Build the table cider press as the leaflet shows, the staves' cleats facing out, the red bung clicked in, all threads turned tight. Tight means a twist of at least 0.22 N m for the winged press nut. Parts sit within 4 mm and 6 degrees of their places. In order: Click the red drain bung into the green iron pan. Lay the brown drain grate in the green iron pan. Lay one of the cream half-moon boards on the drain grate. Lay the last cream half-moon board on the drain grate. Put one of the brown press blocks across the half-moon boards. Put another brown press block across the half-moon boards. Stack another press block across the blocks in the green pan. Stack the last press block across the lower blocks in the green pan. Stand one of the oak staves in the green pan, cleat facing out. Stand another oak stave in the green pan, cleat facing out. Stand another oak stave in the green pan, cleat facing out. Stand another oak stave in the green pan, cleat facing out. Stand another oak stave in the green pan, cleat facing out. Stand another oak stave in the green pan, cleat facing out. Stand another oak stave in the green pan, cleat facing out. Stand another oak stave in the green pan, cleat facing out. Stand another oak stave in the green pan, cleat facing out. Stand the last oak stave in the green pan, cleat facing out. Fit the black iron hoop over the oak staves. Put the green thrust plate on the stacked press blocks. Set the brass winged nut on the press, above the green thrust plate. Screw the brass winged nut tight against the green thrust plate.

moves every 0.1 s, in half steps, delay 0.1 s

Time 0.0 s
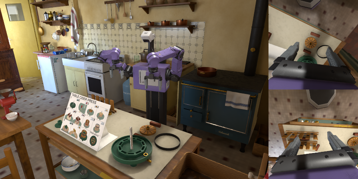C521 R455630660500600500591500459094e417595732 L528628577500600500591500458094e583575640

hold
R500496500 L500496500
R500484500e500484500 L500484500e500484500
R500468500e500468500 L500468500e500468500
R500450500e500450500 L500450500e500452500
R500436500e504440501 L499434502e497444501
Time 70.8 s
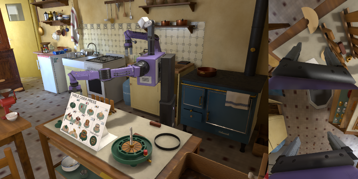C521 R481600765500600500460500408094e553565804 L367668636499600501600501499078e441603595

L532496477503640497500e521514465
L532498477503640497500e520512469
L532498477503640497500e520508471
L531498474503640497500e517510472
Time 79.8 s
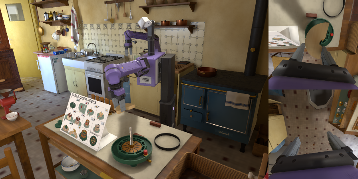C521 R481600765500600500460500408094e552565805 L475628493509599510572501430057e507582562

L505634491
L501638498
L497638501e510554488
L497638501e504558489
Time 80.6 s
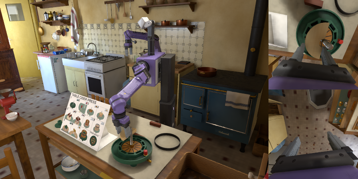C521 R481600765500600500460500408094e552565805 L476670491508599511578501437057e508599559

hold
hold
hold
hold
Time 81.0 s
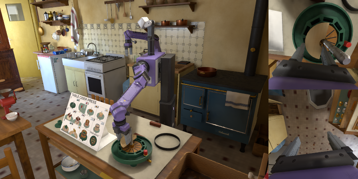C521 R481600765500600500460500408094e552565805 L476677491508599510577500437057e507601559

hold
L506504500
L511510499
L511518499497498497500
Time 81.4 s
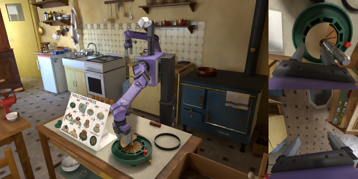C521 R481600765500600500460500408094e552565805 L477678491508599510577500437057e508602559

L506524500495498494500
L501528503492500491500
L499526502491500489500
L497518501
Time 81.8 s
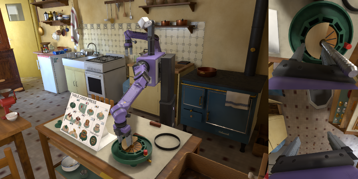C521 R481600765500600500460500408094e552565805 L477682491512599507578495437057e508602559

L500508500494500494500
hold
hold
L500500500500500500500
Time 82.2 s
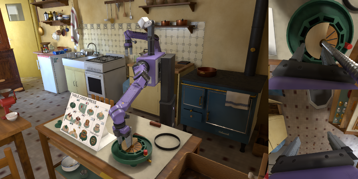C521 R481600765500600500460500408094e552565805 L477683491514599504577491437057e507601559

hold
hold
hold
L499498502500500500510
hold
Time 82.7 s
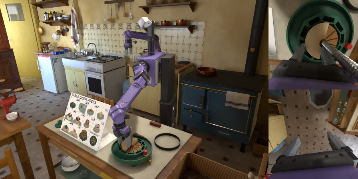C521 R481600765500600500460500408094e552565805 L477683491514599504577492437062e507601559

hold
hold
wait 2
L500468500
L500436500
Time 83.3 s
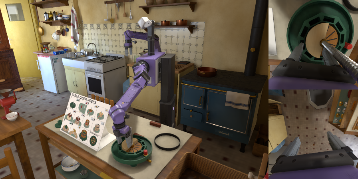C521 R481600765500600500460500408094e552565805 L477682491514599504577492437067e507601559

L500398500
L502376501e520446508
L500362500e515444511
L500358500e511448512
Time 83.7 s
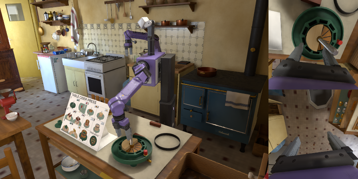C521 R481600765500600500460500408094e552565805 L477668491514599504577491437067e510595559

L500356500e503448511
L499360502
L499372502
L499392502
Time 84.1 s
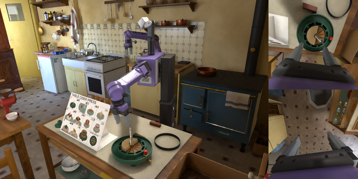C521 R481600765500600500460500408094e552565805 L477643491514599504577491437067e511584562

L499428502
L500462500
hold
hold
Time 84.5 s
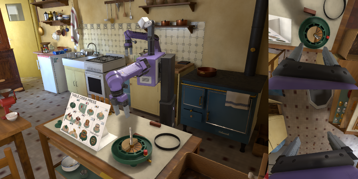C521 R481600765500600500460500408094e552565805 L477634491514599504577491437067e509581563

hold
hold
B500500496
B500500484
B500500466
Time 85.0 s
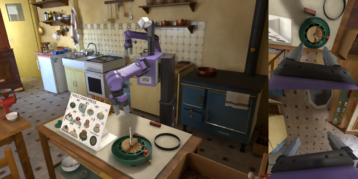C521 R481600765500600500460500408094e553565805 L477634491514599504577491437067e509581563

R501500503 L497500503 B500500448
L494498505 B500500436
B500500431
B500500431
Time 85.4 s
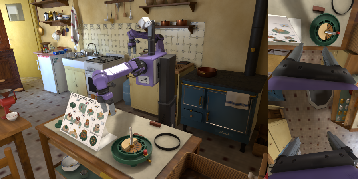C521 R495600774500600500446500416094e575565801 L448634505515599502567492426067e488581571

R502500501 B500500437
B500500447
B500500463
L503500499 B500500481
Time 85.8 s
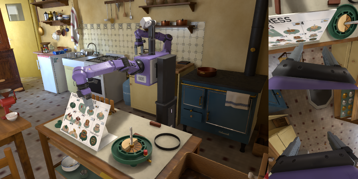C521 R510600781500600500434500425094e591565796 L421634522515599500554491416067e474581580

R499500497 L503500497
L504502495
hold
R498500499
